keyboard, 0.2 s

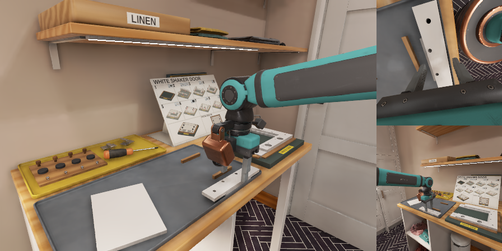R 133 307 544, 0 100 0, 69 0 -72, 58. Base. Camera 352, 0 30 95, 100 -1 0

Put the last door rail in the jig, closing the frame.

> f8
